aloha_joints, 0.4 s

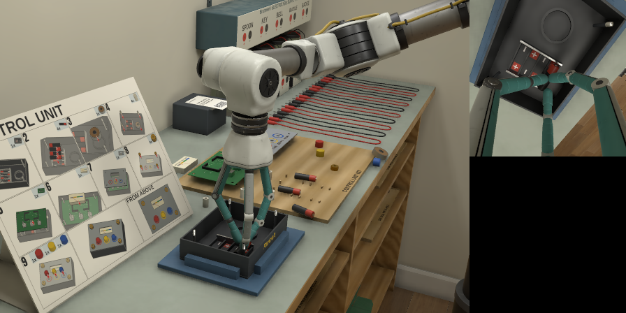R joints 63 -8 -78 69 -121 94 73, 429 236 51, 0 0 -100, -100 1 0, 9, tips 0 -6 199, 7 4 200, -16 9 199. Torso joints 458. Base. Camera 45 1179 616, 37 -85 -37, -91 -41 5
[1.104, -0.143, -1.359, 1.204, -2.110, 1.641, 1.283, 0.05, 0.000, -0.006, 0.199, 0.007, 0.004, 0.200, -0.016, 0.009, 0.199, 0.458, 0.000, 0.000, 0.000]

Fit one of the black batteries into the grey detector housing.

[1.091, -0.150, -1.369, 1.180, -2.119, 1.621, 1.272, 0.00, 0.000, 0.000, 0.198, 0.000, 0.000, 0.197, -0.010, 0.005, 0.198, 0.458, 0.000, 0.000, 0.000]
